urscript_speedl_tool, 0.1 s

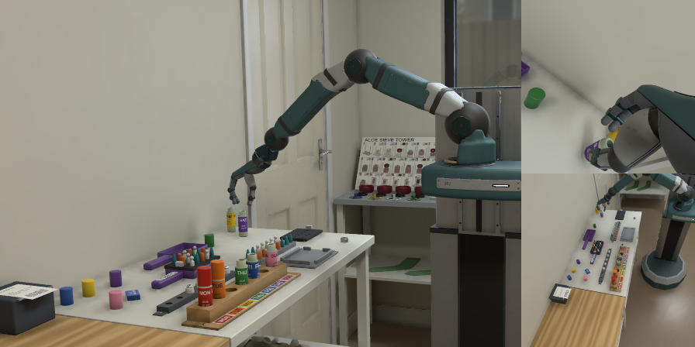R -72 362 2221, -6 100 3, -84 -7 54, 38, tips 15 20 124, 21 73 125, 4 73 125. Base. Camera 487, 0 12 99, 100 4 0

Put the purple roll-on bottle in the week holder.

speedl(in_tool([-0.103, 0.072, 0.027, -0.06, 0.00, 0.15]), a=5)
rq_move(155)
set_thumb([0.000, 0.000, 0.000])
set_index([0.000, 0.000, 0.000])
set_middle([0.000, 0.000, 0.000])
set_base([0.000, 0.000, 0.00])
